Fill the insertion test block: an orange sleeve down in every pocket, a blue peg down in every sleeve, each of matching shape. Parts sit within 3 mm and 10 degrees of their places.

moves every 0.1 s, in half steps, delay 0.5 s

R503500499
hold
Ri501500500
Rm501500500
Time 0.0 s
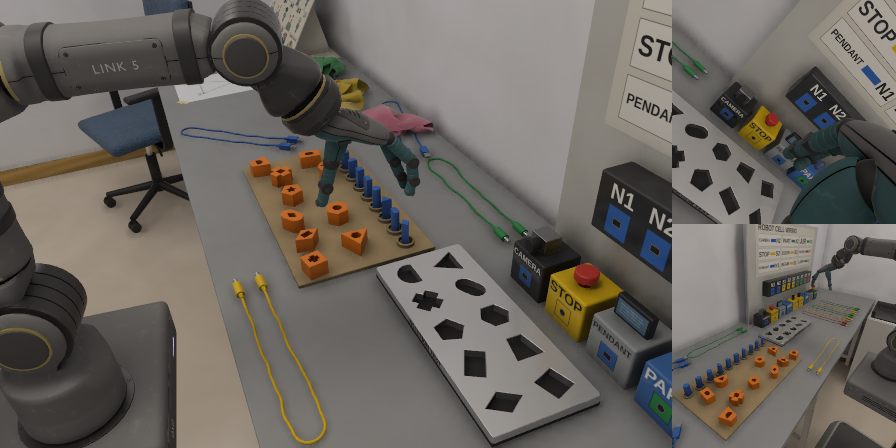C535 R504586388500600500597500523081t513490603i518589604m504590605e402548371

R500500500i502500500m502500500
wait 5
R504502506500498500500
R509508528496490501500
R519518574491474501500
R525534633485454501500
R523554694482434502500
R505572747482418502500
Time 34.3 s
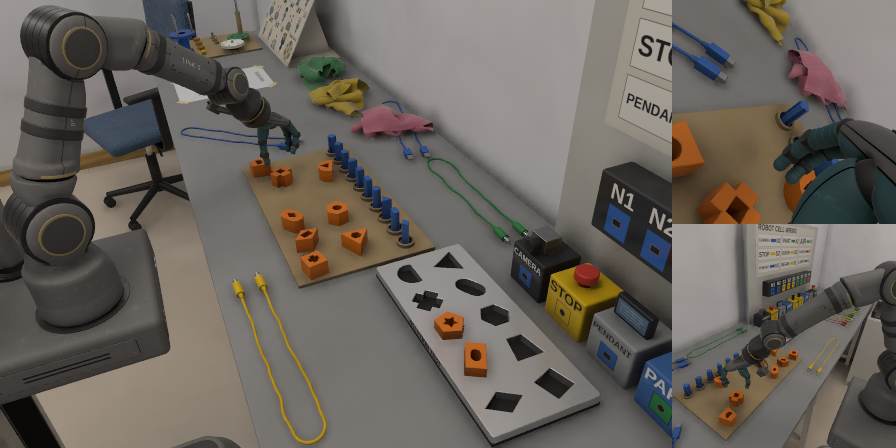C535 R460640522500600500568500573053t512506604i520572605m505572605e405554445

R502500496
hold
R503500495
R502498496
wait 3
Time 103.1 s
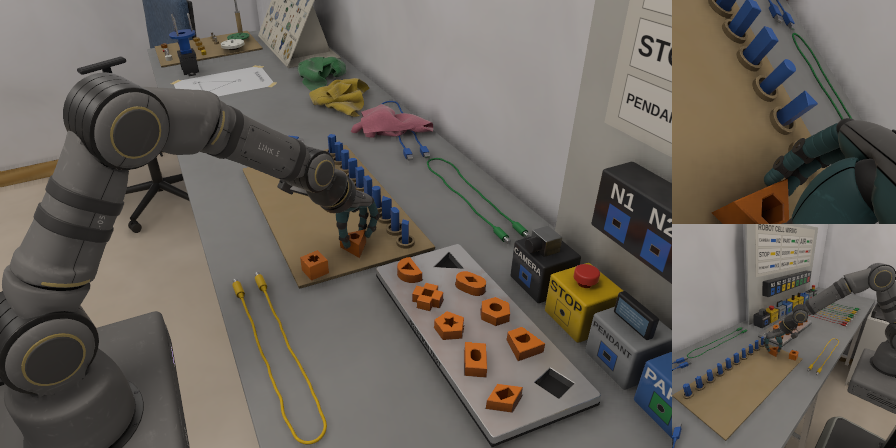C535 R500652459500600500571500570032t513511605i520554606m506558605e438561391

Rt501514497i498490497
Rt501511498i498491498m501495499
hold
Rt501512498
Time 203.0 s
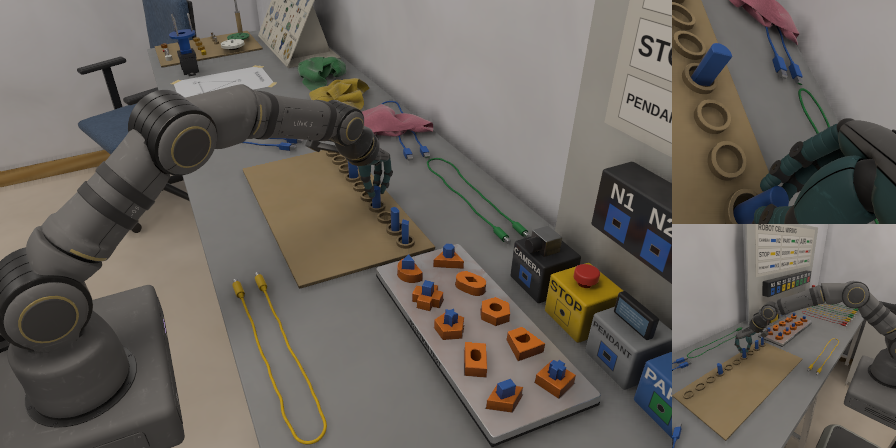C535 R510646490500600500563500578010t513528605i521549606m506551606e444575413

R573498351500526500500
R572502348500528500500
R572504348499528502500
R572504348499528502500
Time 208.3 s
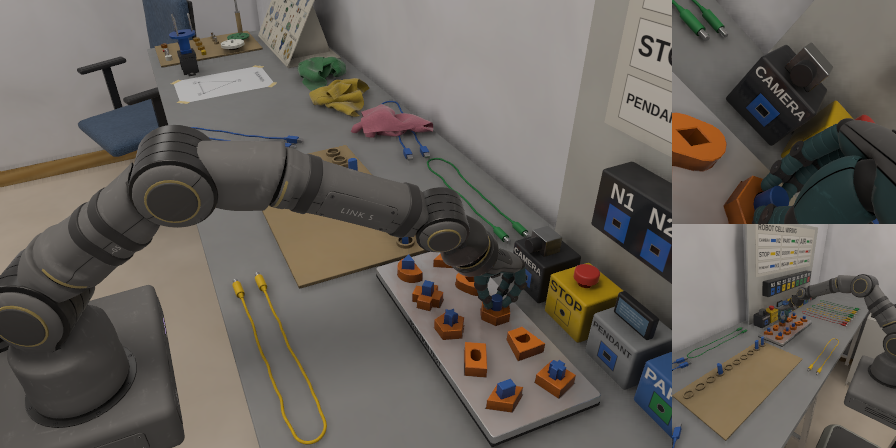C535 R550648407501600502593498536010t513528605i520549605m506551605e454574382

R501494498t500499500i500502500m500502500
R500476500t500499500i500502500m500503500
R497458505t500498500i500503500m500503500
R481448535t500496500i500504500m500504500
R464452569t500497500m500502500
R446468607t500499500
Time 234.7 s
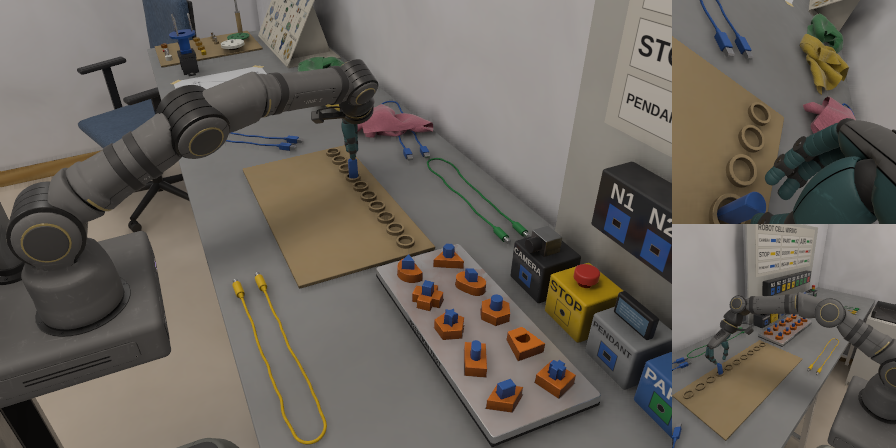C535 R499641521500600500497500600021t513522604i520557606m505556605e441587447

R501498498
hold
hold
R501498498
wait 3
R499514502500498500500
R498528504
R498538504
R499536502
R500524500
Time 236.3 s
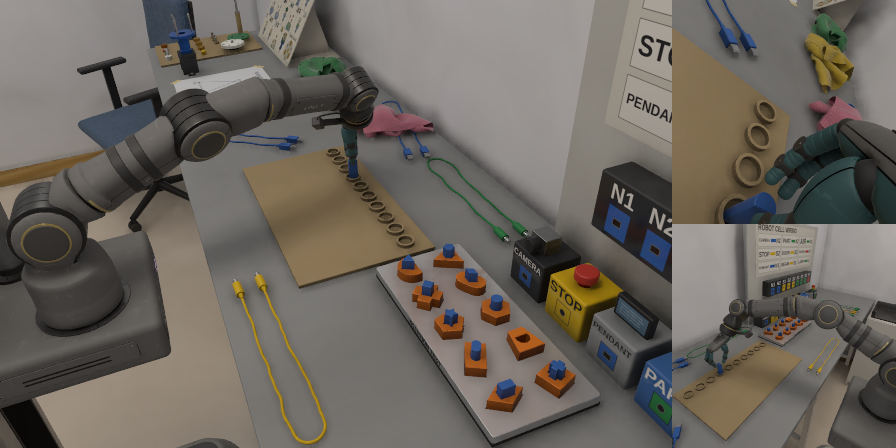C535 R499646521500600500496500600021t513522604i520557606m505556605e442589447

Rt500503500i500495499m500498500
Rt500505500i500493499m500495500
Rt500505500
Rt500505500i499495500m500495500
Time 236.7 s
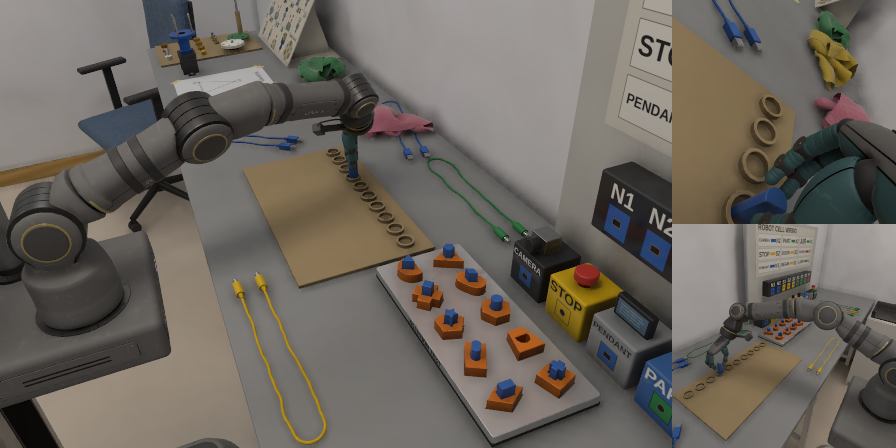C535 R499648521500600500496500600021t513522604i520557606m505556605e442590447

Rt500504500i499496500m500495500
Ri500496500m500495500
Ri500499500m500500499
Rt500507498i499498499m500499499
Rt501511496i499497498m500497498
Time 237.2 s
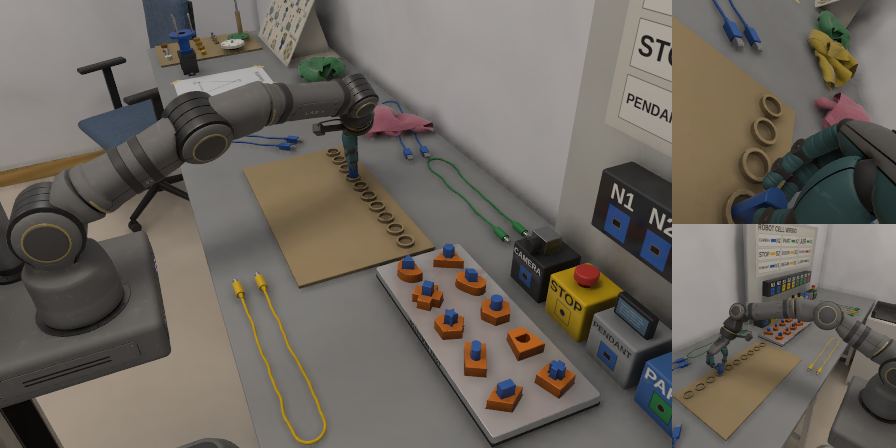C535 R499648521500600500496500600011t513527605i520550605m505551605e442590447

Rt501511496i499495498m500495498
Rt501511497i499494498m500494498
Rt501510497i499493498
hold
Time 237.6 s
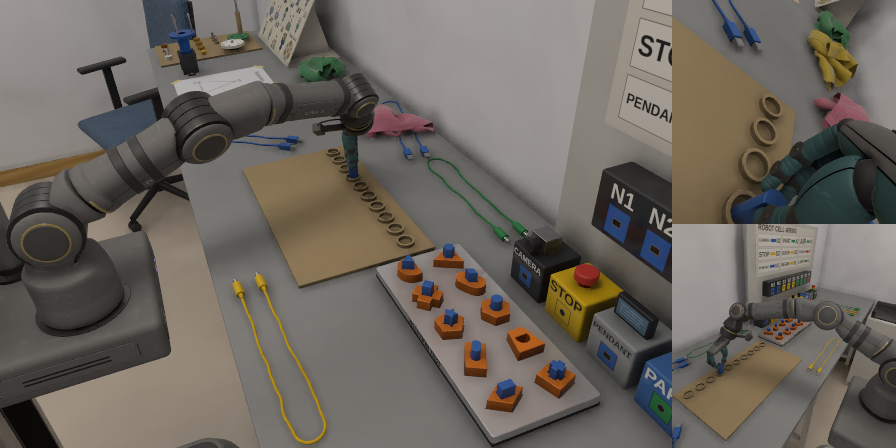C535 R499647521500600500496500600009t513528605i520549606m505550605e442590447

hold
R500496500500512500500
R500492500502528501500
R499492497502548501500
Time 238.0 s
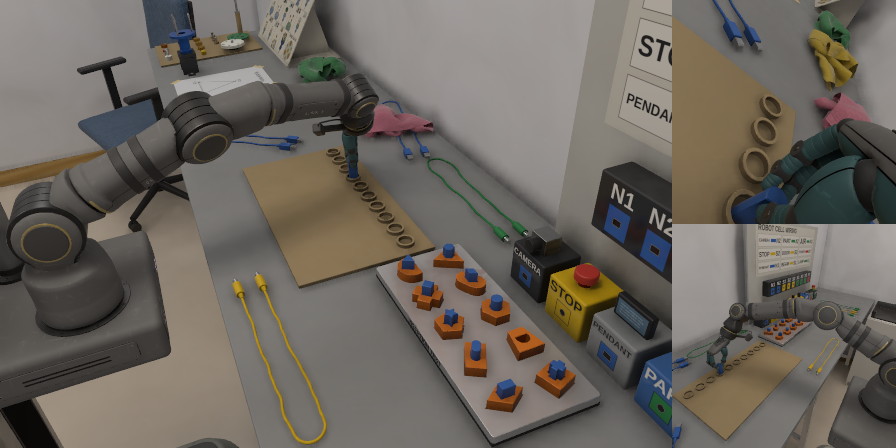C535 R499648521500600500496500600007t513529604i520549605m505549605e442590447

R499494497504564502500
R500496496503576499500
R499498497503578499500
R499496497503568499500
R499496497503554499500
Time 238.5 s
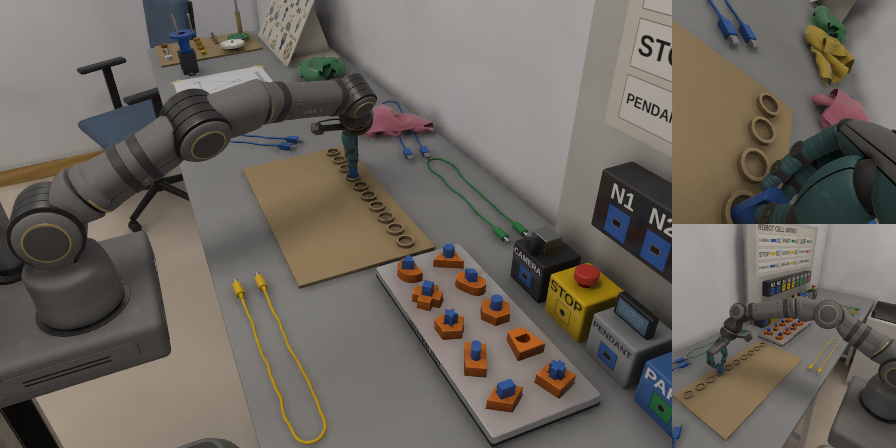C535 R499647522500600500505500600007t513529604i521549605m505549605e441585446

R501496498503534499500
hold
hold
hold
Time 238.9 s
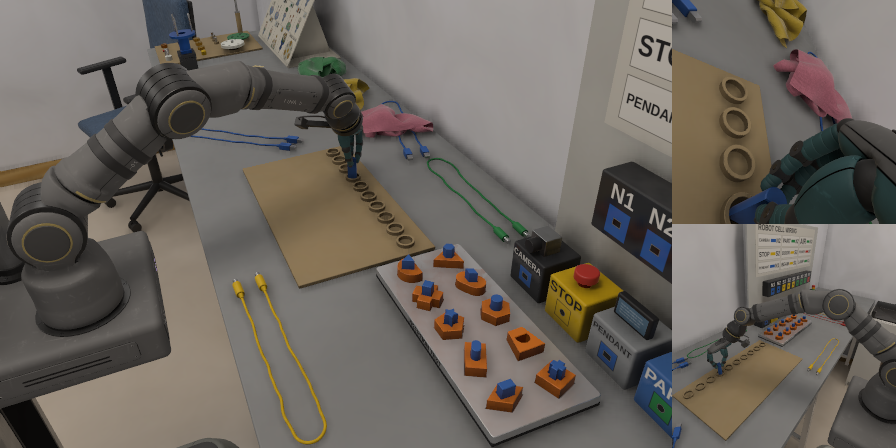C535 R499647522500600501545499589007t513529604i521549605m505549605e433575447

hold
R501500498
R501504498499498497500
R501506498
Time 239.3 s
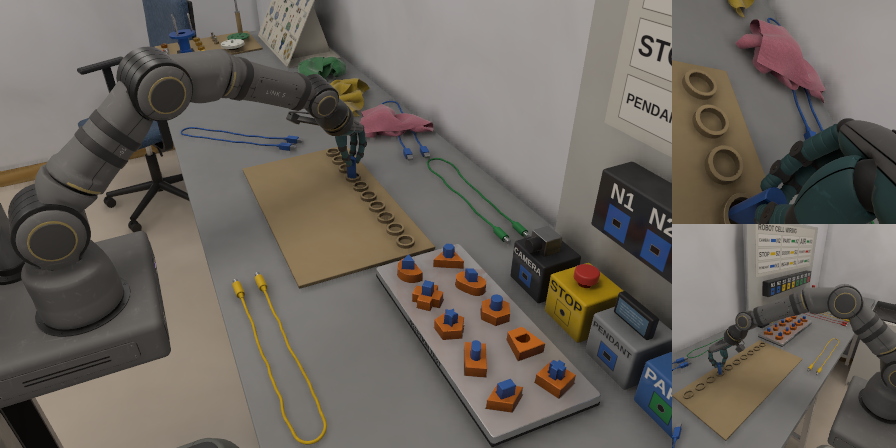C535 R499647521501600503561497579007t513529604i521549605m505549605e430572450

R501506498499498497500
hold
hold
hold
Rt501508497i499496498m500496498
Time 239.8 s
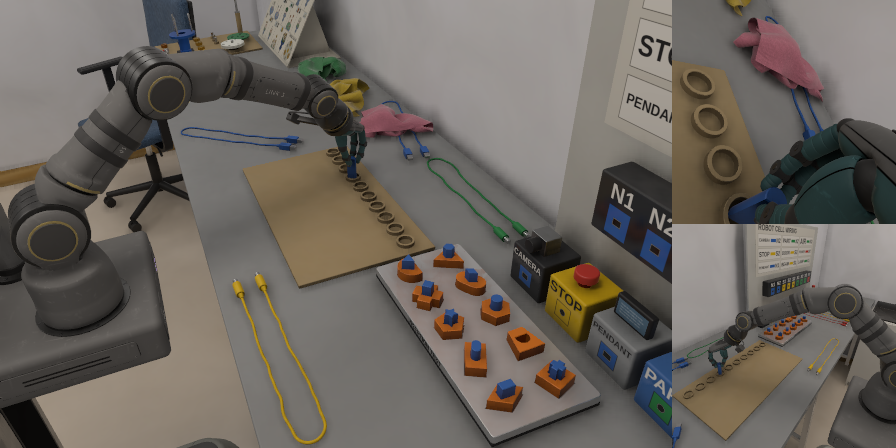C535 R499647521501600503561497579007t513529604i521549605m505549605e430572450

Rt500503499i500499499m500499499
Rt500499500i500501500m500501500
Rt500499500i500501500
Rt500498500i500502500m500502500
Rt500498500i500502500m500503500
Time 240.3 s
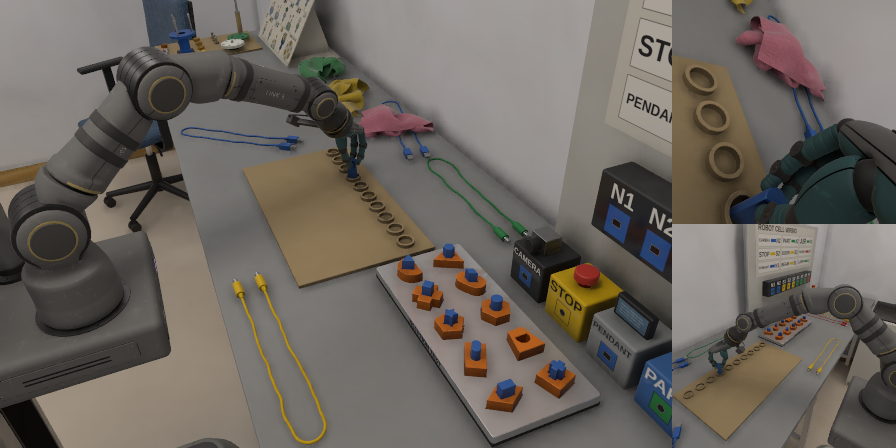C535 R499648521502600502560497580007t513529604i521549605m505549605e430572450

Rt500494500i500506500m500507500
Rt500493500i499508500m500508500
hold
hold
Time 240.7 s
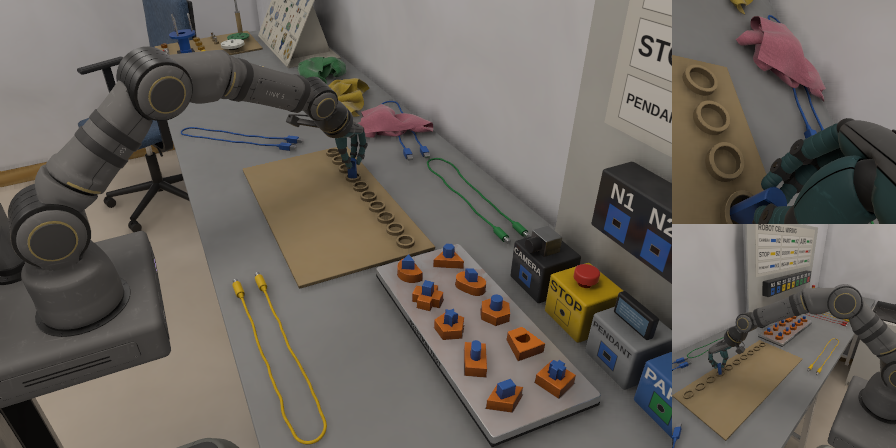C535 R499648521502600502560497580011t513527604i521550605m506550605e430572450

hold
hold
hold
hold
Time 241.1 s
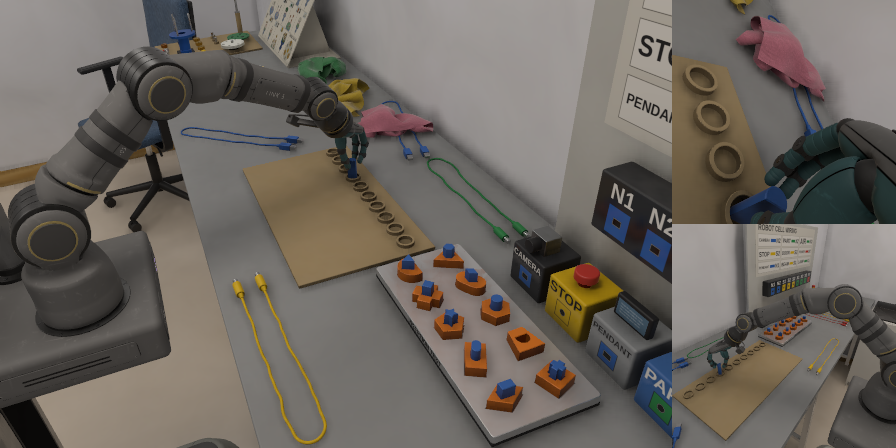C535 R499648521502600502560497580024t513521604i520558605m506558605e430572450

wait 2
R498496499
R498484499
R500466500500498500500
R501448498500492500500
R501440498499484502500
R501458498497466501500
R498482499496450503500
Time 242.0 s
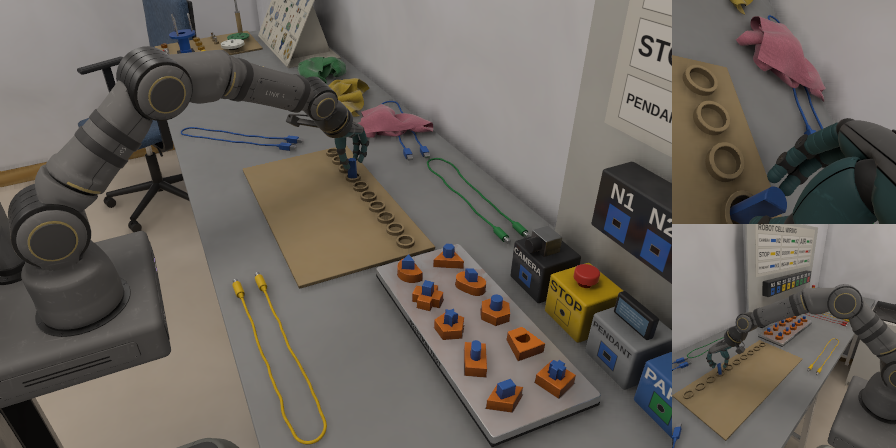C535 R499647521502600502560497580027t513520604i520559605m506559605e429572450

R501504498496440503500
R501512498499438502500
R501512498499446502500
R499508497499460502500
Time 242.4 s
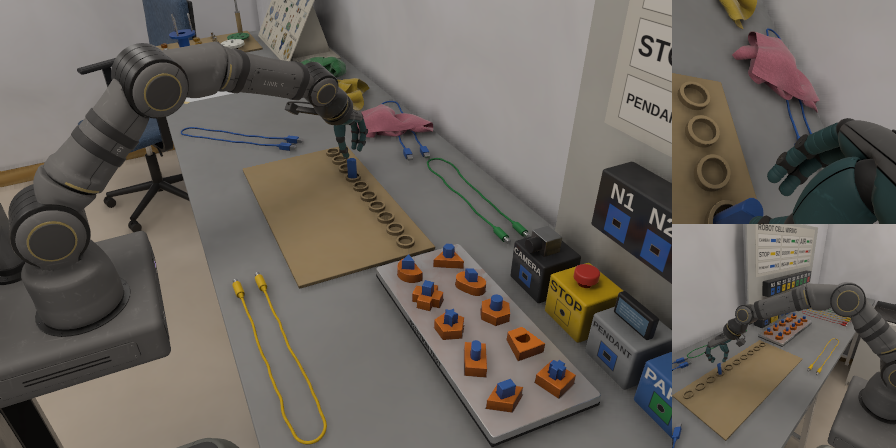C535 R499639521502600502553498585027t513520604i520559605m506559605e430571448

R499506497499476502500
hold
hold
hold
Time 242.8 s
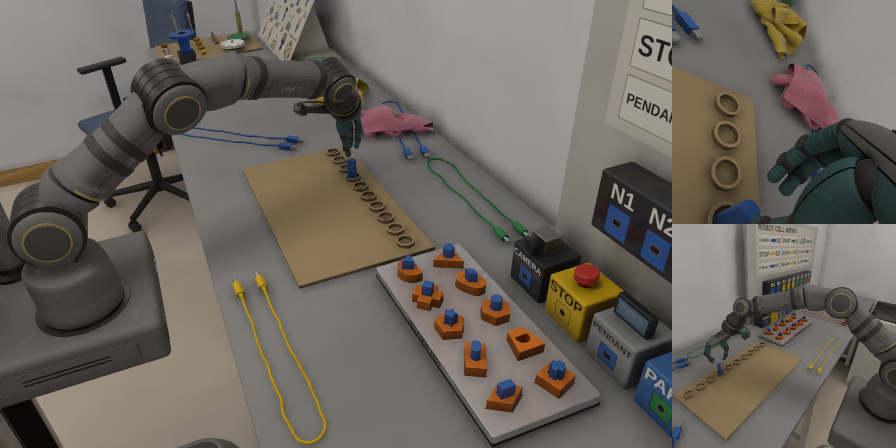C535 R499640522501600500522500597027t513520604i520559605m506559605e437578445

R500498500
hold
R500506500500498500500
R500520500
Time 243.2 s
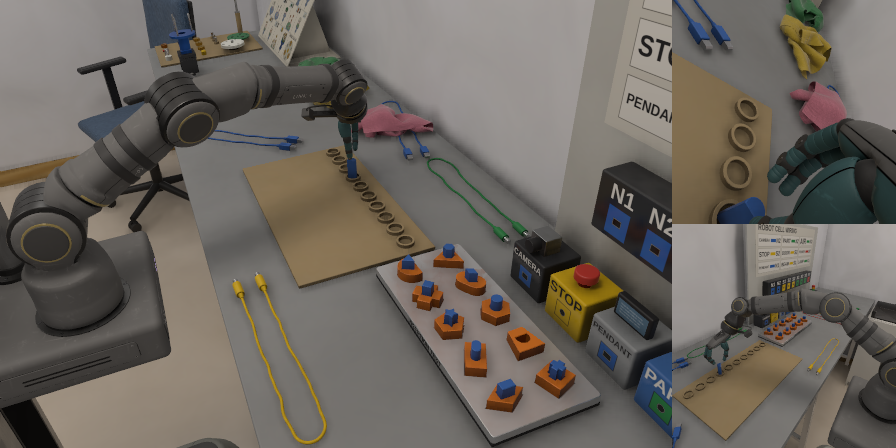C535 R498641521500600500512500599027t513520604i520559605m506559605e439582446

R502530501
R500536500500498500500
R501530498
R501518498
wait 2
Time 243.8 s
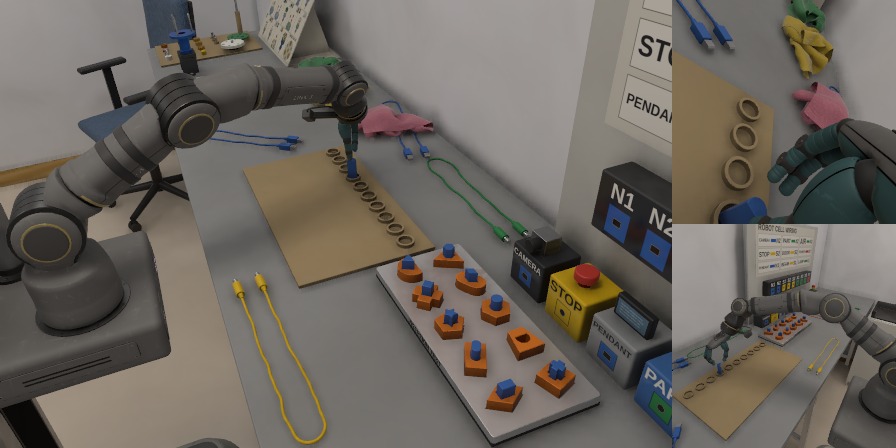C535 R498643522500600500511500599027t513520604i520559605m506559605e440583446

hold
hold
Rt500505500i500496500m500495500
hold
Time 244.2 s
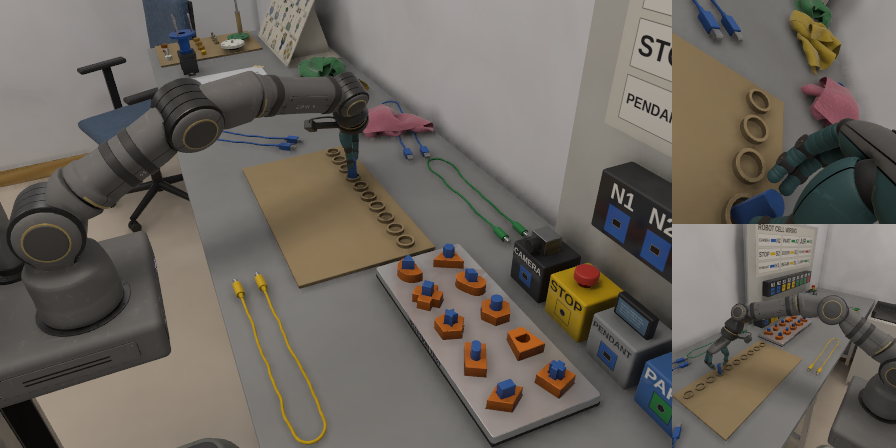C535 R499647522500600500510500599027t513520604i520559605m506559605e440584446

Rt500505500i500496500m500495500
Rt500504500i500496500m500495500
Rt500504500i500496500m500495500
Rt500504500i500496500m500495500
Rt500504500i500496500m500495500
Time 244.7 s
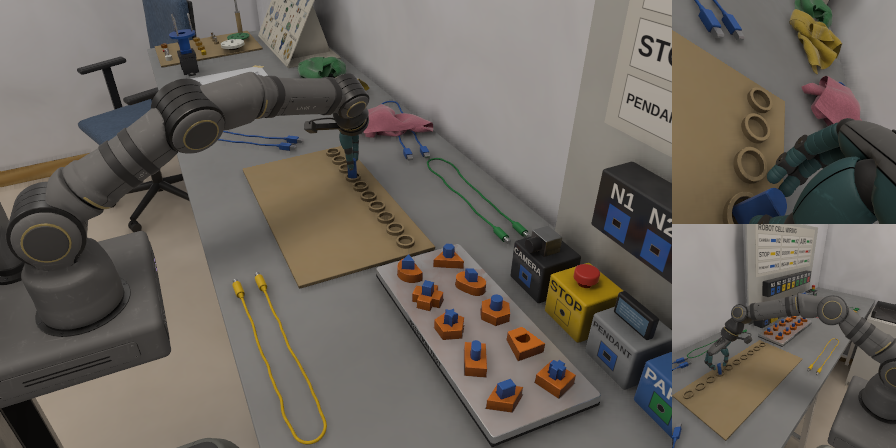C535 R499647522500600500510500599021t513523604i520556605m506556605e440584446

Rt500501500i500496500m500499500
Rt500499500i500495500
Ri500495500
Rt500505499i500500499m500497499
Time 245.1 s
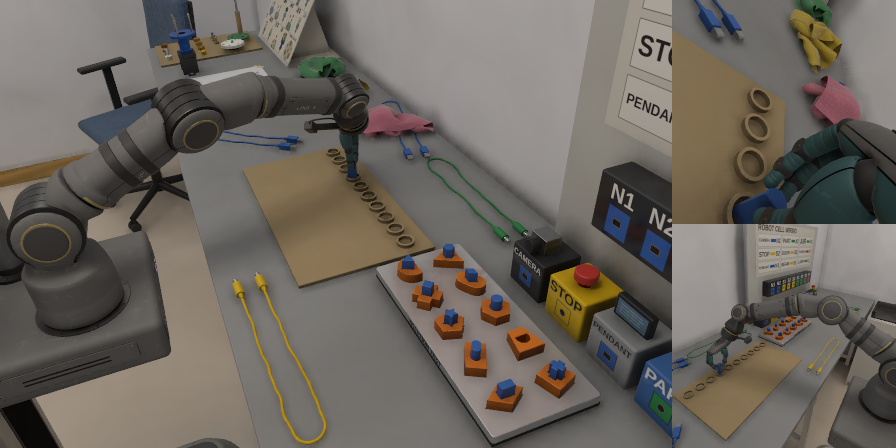C535 R499647522500600500510500599011t513527605i520552605m506550606e440584446

Rt501510497i499499499m500495498
Ri499500499
Ri499498499
Rt500508498i499497499m499495498
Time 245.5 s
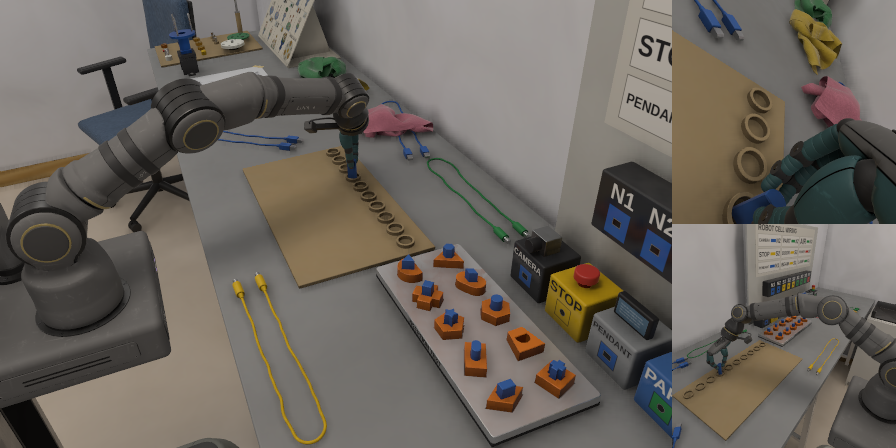C535 R499647522500600500510500599010t513526605i520548606m506550606e440584446

hold
hold
R501484498
R501466498
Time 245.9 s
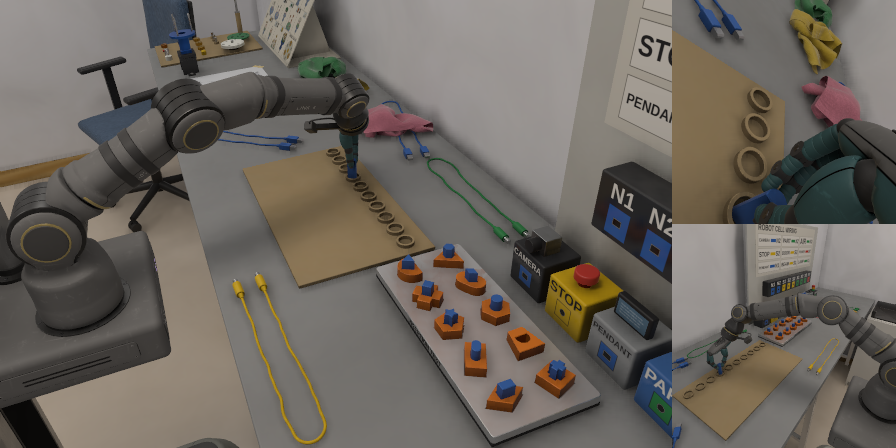C535 R499647522500600500510500599007t514529604i520549605m506549606e440584446

R500444500
R500430500
R498432499i500496499
R499442497
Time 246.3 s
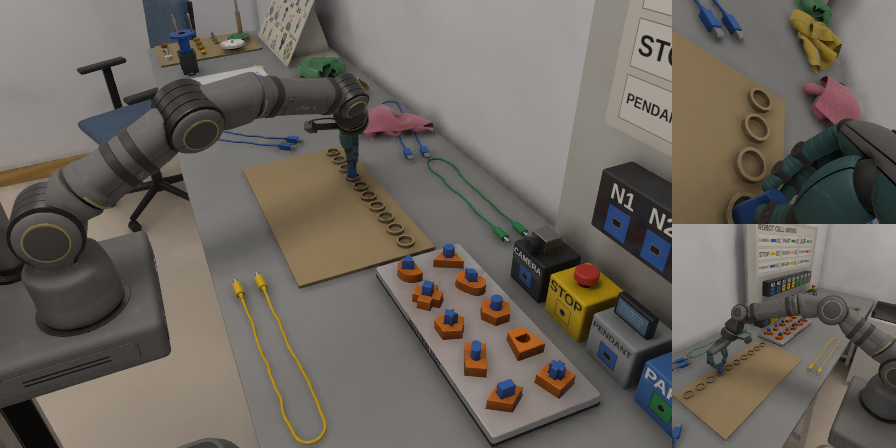C535 R499647522500600500510500599007t513529604i519549605m505549606e440584446

R501462498t499509497m500494498
hold
R501494498
Rm499494497
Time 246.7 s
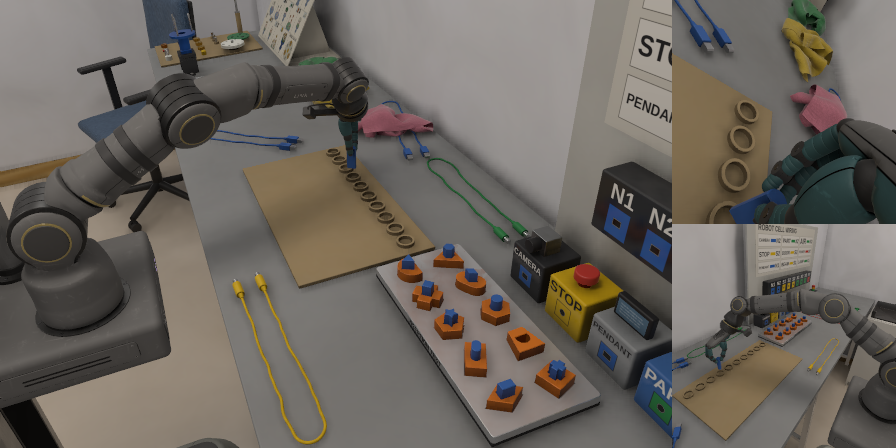C535 R499637522500600500510500599007t513529604i520549605m505549606e439582446

Rt500510497
hold
B500497500
B500488500
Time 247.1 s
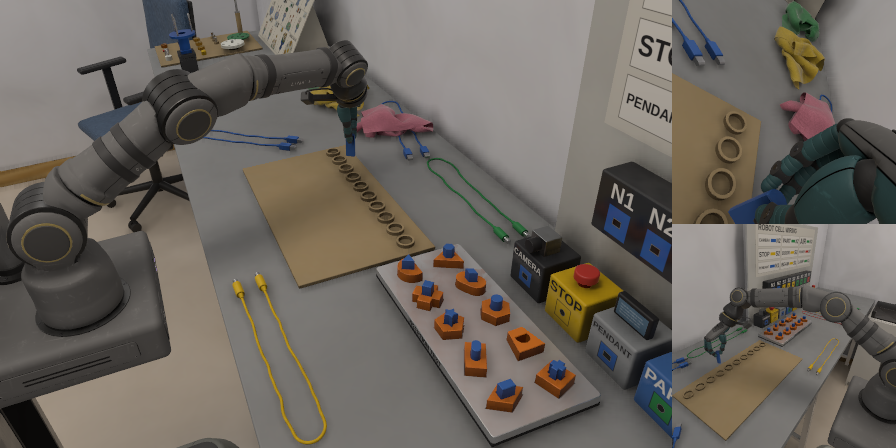C535 R499633522500600500510500599007t513529604i520548605m506549606e438581446

B500475500
B499462500
Rm500494497 B499452500
B499444499
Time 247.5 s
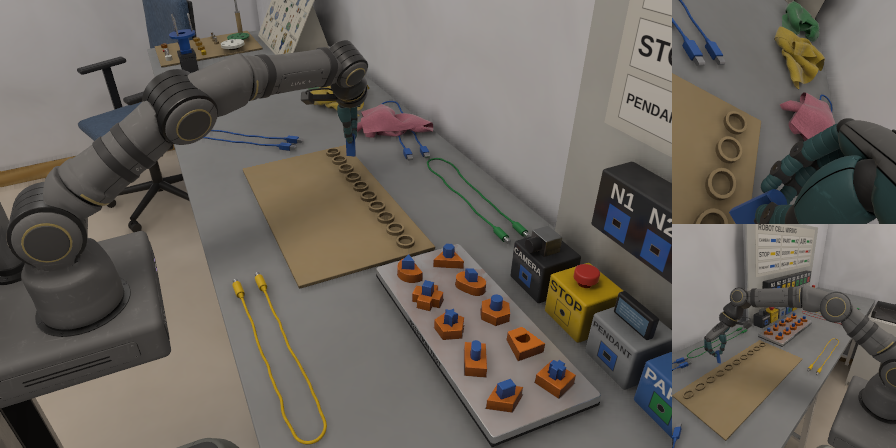C535 R499633521500600499510501599007t513529604i520548605m505549606e438581446

B500439499
B500438500
B499439500
B499444499
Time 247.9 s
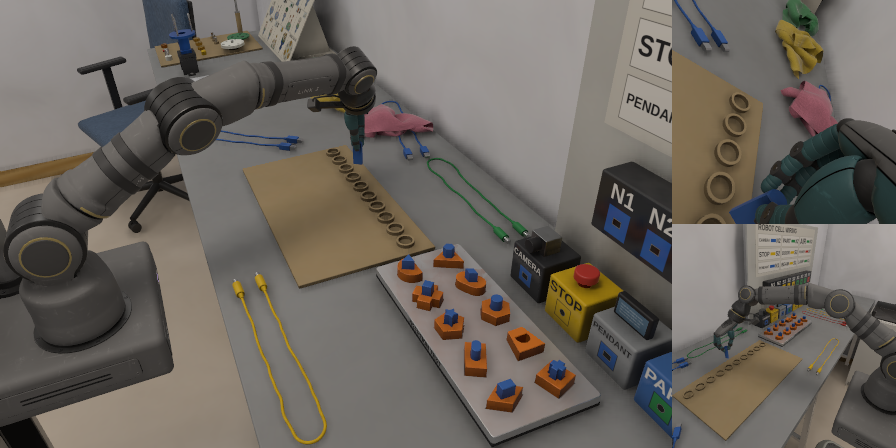C535 R504633507500600500510500599007t513529604i520548605m505549606e443581432

B499451499
B500462500
B500474500
B500487500
